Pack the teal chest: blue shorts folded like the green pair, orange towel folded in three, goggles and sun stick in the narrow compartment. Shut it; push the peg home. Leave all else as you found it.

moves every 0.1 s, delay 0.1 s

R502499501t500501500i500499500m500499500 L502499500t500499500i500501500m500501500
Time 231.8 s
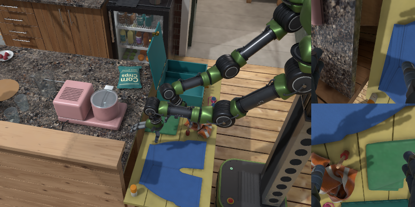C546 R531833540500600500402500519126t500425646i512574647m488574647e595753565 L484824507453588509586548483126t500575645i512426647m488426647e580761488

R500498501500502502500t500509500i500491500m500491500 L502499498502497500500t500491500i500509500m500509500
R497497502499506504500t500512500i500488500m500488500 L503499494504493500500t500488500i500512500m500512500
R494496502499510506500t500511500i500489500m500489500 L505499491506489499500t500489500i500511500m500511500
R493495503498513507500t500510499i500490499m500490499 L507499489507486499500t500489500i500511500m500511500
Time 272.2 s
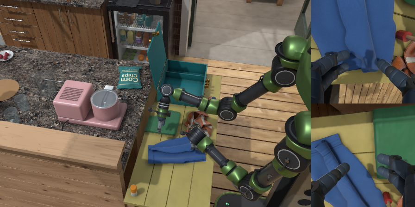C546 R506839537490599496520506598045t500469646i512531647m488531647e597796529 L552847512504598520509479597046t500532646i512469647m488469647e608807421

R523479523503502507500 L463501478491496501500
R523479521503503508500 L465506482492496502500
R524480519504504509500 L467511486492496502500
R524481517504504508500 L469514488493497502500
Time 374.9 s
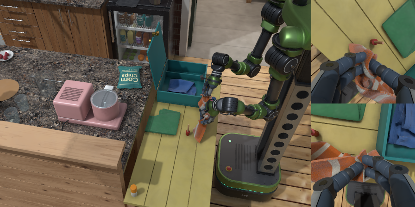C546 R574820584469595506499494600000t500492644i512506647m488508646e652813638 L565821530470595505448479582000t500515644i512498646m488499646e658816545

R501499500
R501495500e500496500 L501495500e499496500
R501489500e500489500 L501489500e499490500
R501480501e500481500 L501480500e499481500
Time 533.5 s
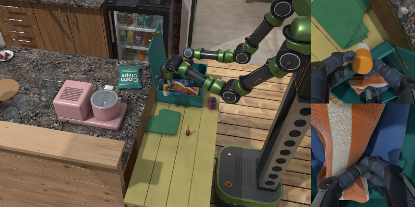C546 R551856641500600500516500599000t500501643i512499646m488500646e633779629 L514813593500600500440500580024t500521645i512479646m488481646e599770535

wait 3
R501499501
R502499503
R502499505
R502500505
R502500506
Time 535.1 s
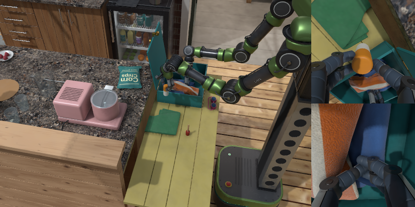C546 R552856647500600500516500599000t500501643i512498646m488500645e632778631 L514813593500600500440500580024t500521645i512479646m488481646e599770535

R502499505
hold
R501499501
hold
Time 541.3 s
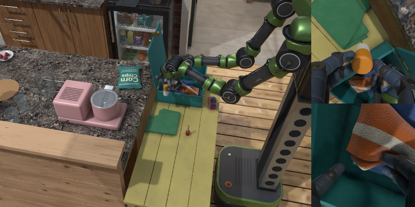C546 R524848629484599503597515521061t500460645i512538646m488539647e635780621 L514813593500600500440500580024t500521645i512479646m488481646e599770535

R500512500
hold
hold
hold
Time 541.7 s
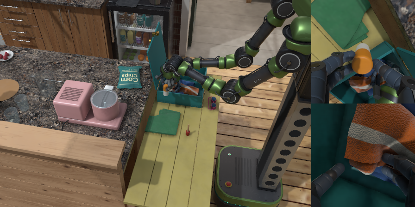C546 R523853629485599503597514520061t500460645i512538646m488539647e632780621 L514813593500600500440500580024t500521645i512479646m488481646e599770535

R501500501499501499500t500504500i500496500m500496500
R500500503499501497500t500505500i500495500m500495500
R500500505499501495500t500505500m500495500
R499500505499500495500t500505500i500495500m500495500
R500500503t500505500i500495500m500495500
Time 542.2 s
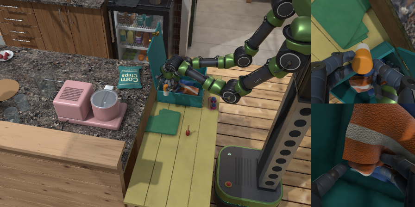C546 R523854630488599502598511519054t500464645i512535646m488535647e631779621 L515813593500600500440500580024t500521645i512479646m488481646e599770535

Rt500505500m500495500
Rt500505500i500495500m500495500
Rt500505500m500495500
Rt500505500i500495500m500495500
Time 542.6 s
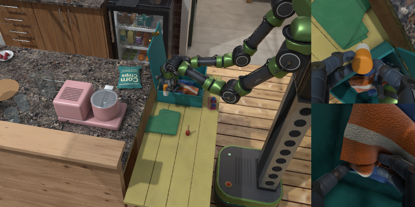C546 R523854631491600502598509519044t500470645i512531646m488530647e629778622 L514813593500600500440500580024t500521645i512479646m488481646e599770535

Rt500505500i500495500m500495500
Rt500505500m500495500
Rt500505500i500495500m500494500
Rt500505500i500495500m500494500
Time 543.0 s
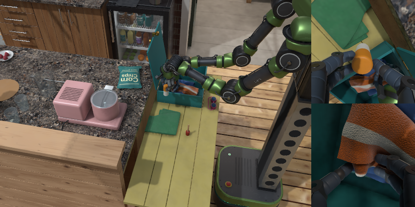C546 R523854631491600502598509519033t500475645i512527646m488525647e629778622 L514813593500600500440500580024t500521645i512479646m488481646e599770535

Rt500505500i500495500m500494500
Rt500505500i500495500m500494500
Rt500505500i500495500m500494500
Rt500505500i500495500m500494500
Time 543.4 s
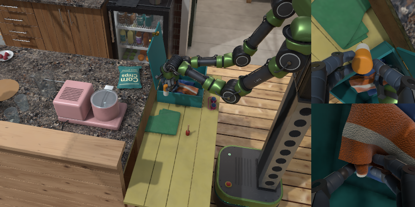C546 R523854631491600502598509519022t500481645i512523647m488518647e629778622 L514813593500600500440500580024t500521645i512479646m488481646e599770535

Rt500505500i500494500m500494500
Rt500505500i500494500m500494500
Rt500505500i500494500m500494500
Rt500506500i500493499m500493499
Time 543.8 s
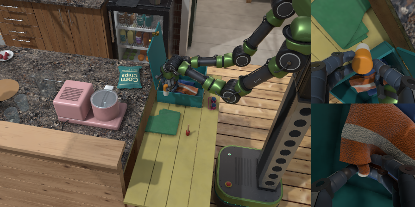C546 R523854631491600502598509519012t500486646i512519647m488512647e629778622 L514813593500600500440500580024t500521645i512479646m488481646e599770535

Rt500506499i500492499m500492499
Rt500502499i500492499m500492499
Ri500492499m500496499
Rt500506498i500495498m500494497
Rt500518492i500487494m500486493
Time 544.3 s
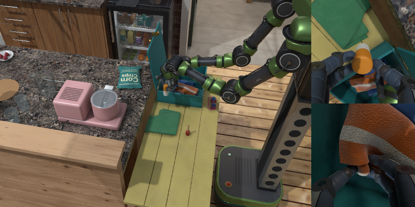C546 R523854631491600502598509519009t500486647i512515648m488509649e629778622 L514813593500600500440500580024t500521645i512479646m488481646e599770535

Rt500528486i500480490m500478489
Rt500531482i500476488m500474486
hold
hold
Rm500475487
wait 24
R500496499
R500492498500500500500
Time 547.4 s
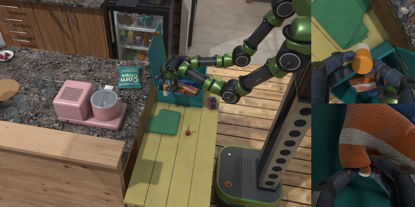C546 R523854631491600502598509519004t500490646i512513647m488509648e629778622 L514813593500600500440500580024t500521645i512479646m488481646e599770535

R500489497
R500489496
R500489496
R499489495
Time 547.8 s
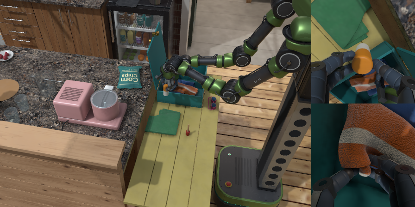C546 R523851630491600501598509519004t500490646i512513647m488509648e629778622 L514813593500600500440500580024t500521645i512479646m488481646e599770535

R498491494
R498493493500499501500
R497494492501498502500
R498495492501497503500
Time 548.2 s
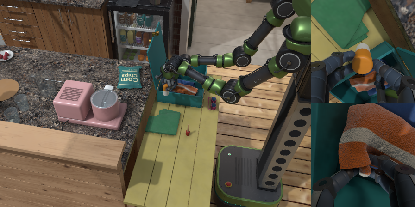C546 R522848628490600502598509519004t500490646i512513647m488509648e629778621 L514813593500600500440500580024t500521645i512479646m488481646e599770535

R497495491501497503500
R497496490501498503500
R496497490501498503500
R497498490501498503500
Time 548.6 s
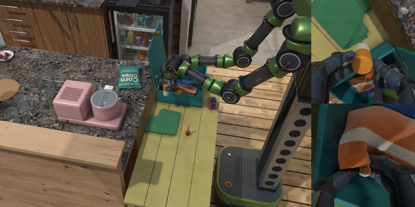C546 R520847625487599502597512522004t500490646i512513647m488509648e630779620 L514813593500600500440500580024t500521645i512479646m488481646e599770535

hold
R500499496
hold
hold
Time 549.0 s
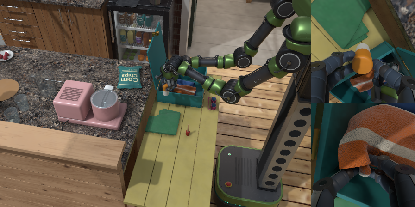C546 R519846623485599503596514524004t500489646i512513647m488509648e630779620 L514813593500600500440500580024t500521645i512479646m488481646e599770535

hold
R500502499500500501500
R500504499500499502500
R500507499501499503500
R501508499501500504500
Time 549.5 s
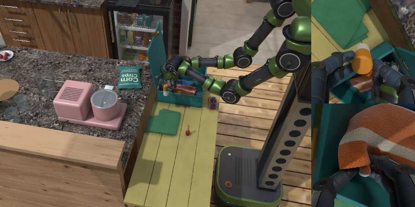C546 R519847623484599503596515524004t500489646i512513647m488509647e630779620 L514813593500600500440500580024t500521645i512479646m488481646e599770535

R501508499501500504500
R501508499501500504500
R501508499501500504500
R502508499501500505500
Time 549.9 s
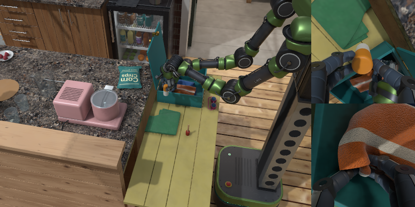C546 R519851623480598504595519524004t500489646i512513647m488508647e631779619 L514813593500600500440500580024t500521645i512479646m488481646e599770535

R504508498501501505500
R507507498501501506500
R508505498
R509503498
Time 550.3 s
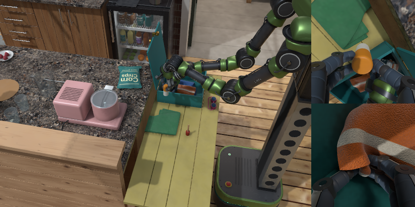C546 R520854623474596505594524523004t500489646i512513646m488508647e634780619 L514813593500600500440500580024t500521645i512479646m488481646e599770535

R508501498
R508500498
hold
R504500499
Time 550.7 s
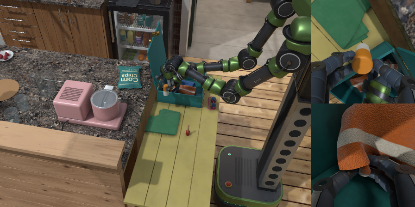C546 R522854622473596505594525523004t500489646i512513646m488508647e637781619 L514813593500600500440500580024t500521645i512479646m488481646e599770535

hold
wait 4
R500499500t500529483
R499498500t500521488i500485493m500483491
Rt500500497i500502499m500504498
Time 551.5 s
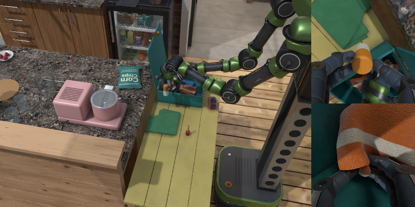C546 R523854622473596505594525524004t500489646i512513646m488508647e638782619 L514813593500600500440500580024t500521645i512479646m488481646e599770535

R499498500500501500500t500481499i500517500m500521499
R498498500t500476500i500520500m500523500
R498498499t500476501i500521501m500524500
R498498500t500488500i500517500m500512500
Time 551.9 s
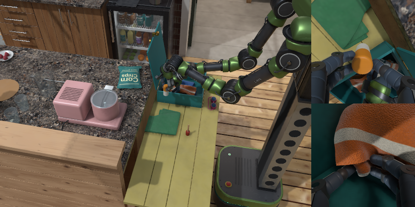C546 R522854622473596505594525523030t500475645i512523646m488522646e637781619 L514813593500600500440500580024t500521645i512479646m488481646e599770535

R498498500t500497500i500513500m500504500
R498498500t500502500i500510500
R498498500t500504500i500498500m500497500
Rt500509499i500490500m500493499
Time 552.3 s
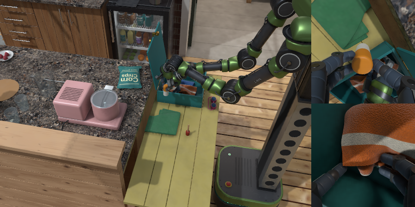C546 R521853622473596505594525523054t500464645i512537646m488534647e636781619 L514813593500600500440500580024t500521645i512479646m488481646e599770535

R499498500t500514497i500485498m500489498
Ri500487498
Rt500506499i500492499
Rt500501501i500496501m500497501
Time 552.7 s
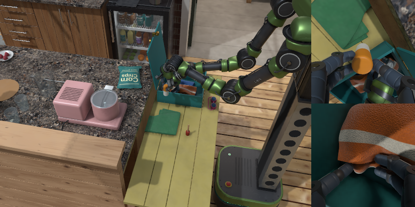C546 R520853622473596505594525523031t500477643i512525645m488525645e636781619 L514813593500600500440500580024t500521645i512479646m488481646e599770535

Rt500498501
Rt500498501i500499501m500500501
Rt500499501m500499500
R501498500t500499501m500500501
R502491500t500499501
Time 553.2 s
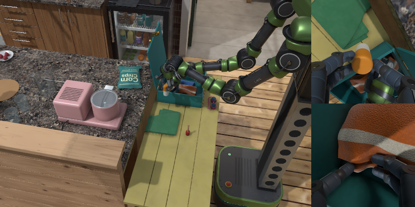C546 R520853622473596505594525523028t500477644i512522646m488522646e636781619 L514813593500600500440500580024t500521645i512479646m488481646e599770535

R503483499
R504476499t500496501i500505501m500505500
R505474499500499501500t500490501i500511501m500511500
R507474500501496501500
